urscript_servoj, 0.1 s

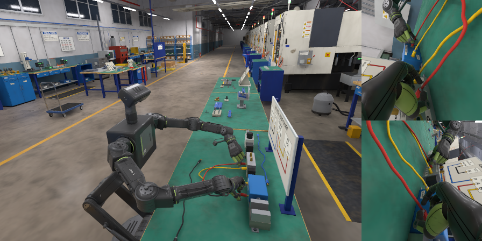R joints 77 43 -76 73 116 -45 -87, 642 -168 38, 55 15 -82, -2 99 17, 6, tips 19 32 106, 19 61 108, 6 45 62, -10 43 56, -22 42 51. L joints 72 34 -69 74 100 -46 -73, 644 93 38, 55 -15 -82, 1 99 -17, 9, tips 19 -30 106, 18 -63 108, 7 -44 66, -10 -42 58, -22 -41 53. Torso joints 340. Base. Camera 591 -1008 743, -25 90 -36, 97 25 -5
servoj([1.3418, 0.7544, -1.3338, 1.2676, 2.0309, -0.7914, -1.5144]) # right
rq_move(238) # right
set_thumb([0.019, 0.032, 0.106]) # right
set_index([0.019, 0.061, 0.108]) # right
set_middle([0.006, 0.045, 0.062]) # right
set_ring([-0.010, 0.043, 0.056]) # right
set_little([-0.022, 0.042, 0.051]) # right
servoj([1.2648, 0.6017, -1.1970, 1.2971, 1.7402, -0.7944, -1.2761]) # left
rq_move(231) # left
set_thumb([0.019, -0.030, 0.106]) # left
set_index([0.018, -0.063, 0.108]) # left
set_middle([0.007, -0.044, 0.066]) # left
set_ring([-0.010, -0.042, 0.058]) # left
set_little([-0.022, -0.041, 0.053]) # left
set_torso([0.340])
set_base([0.000, 0.000, 0.0000])

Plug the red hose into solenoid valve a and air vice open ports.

servoj([1.3463, 0.7535, -1.3413, 1.2714, 2.0245, -0.7897, -1.4923]) # right
rq_move(239) # right
set_index([0.018, 0.061, 0.108]) # right
set_ring([-0.011, 0.043, 0.056]) # right
set_little([-0.021, 0.042, 0.051]) # right
servoj([1.2642, 0.6049, -1.2016, 1.3074, 1.7306, -0.7886, -1.2588]) # left
rq_move(234) # left
set_thumb([0.018, -0.030, 0.106]) # left
set_middle([0.007, -0.043, 0.073]) # left
set_ring([-0.010, -0.041, 0.063]) # left
set_little([-0.021, -0.039, 0.056]) # left
set_base([0.000, 0.000, -0.0001])
